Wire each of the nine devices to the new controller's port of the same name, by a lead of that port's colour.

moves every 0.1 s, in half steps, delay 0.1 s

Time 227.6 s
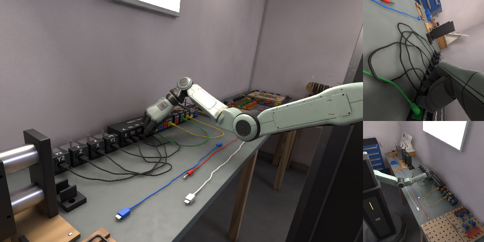C519 R472593479458587527445500416006t521540649i521575652m508554575r486552567e567560431

R514466466500510500500t499494500i499506499m500499503r500498503
R509484450500522500500t499494500m500499505r500497507
R506494440499526498500t499497500i499503499m500497507r500497508
R504496434499530498500i500500499m500500508r500499507
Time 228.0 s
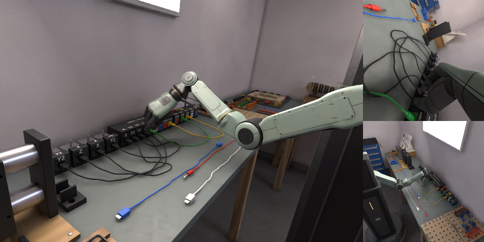C519 R474586472460586531439500421012t520534649i520579651m508553578r487550571e569567426

R508498425500534500500r500500505
R509498415500538500500i500499500m500501505r500500503
R509498403500542500500
R509500396500544500500m500500503r500500501
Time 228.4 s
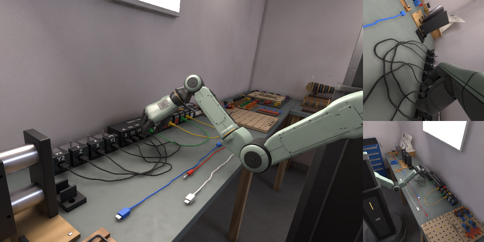C519 R476585456470587540420500440013t520533649i520580650m508552586r487549579e572580411

R509500396500546500500
R509498396500548500500
R509498396500546500500
R508498397501546497500
